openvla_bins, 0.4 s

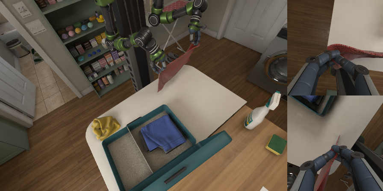R 96 -158 868, 15 59 79, -92 -21 33, 0, tips 0 -7 145, 12 0 146, -12 3 147. L 378 -381 992, 30 73 62, -76 57 -30, 0, tips 0 5 144, 12 2 144, -12 -3 146. Base. Camera 895, -13 -58 -81

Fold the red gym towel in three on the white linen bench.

146 155 138 137 125 135 0 128 128 128 128 128 128 128 128 128 146 155 137 135 131 135 0 128 128 128 128 128 128 128 128 128 128 128 128
